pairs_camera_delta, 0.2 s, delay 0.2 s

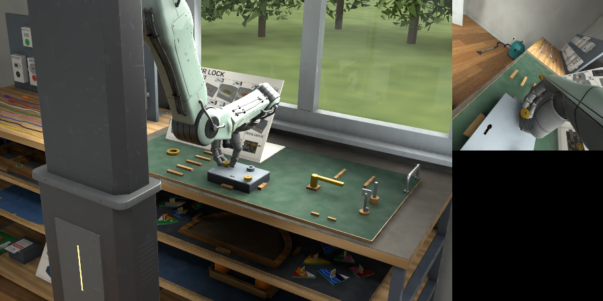R 2 34 1735, -1 93 36, -83 -22 52, 19, tips 18 36 149, 31 76 150, 8 72 149, -13 48 80. Base. Camera 735, 1 -93 -37

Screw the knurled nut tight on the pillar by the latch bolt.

position x=-1 y=+2 z=-1 rotation rx=-0.3 ry=+34.6 rz=+13.7 grip=-4 thumb thumb_x=+2 thumb_y=+4 thumb_z=-1 index index_x=+0 index_y=-1 index_z=-1 middle middle_x=+0 middle_y=-3 middle_z=-1 ring ring_x=+0 ring_y=+0 ring_z=+0
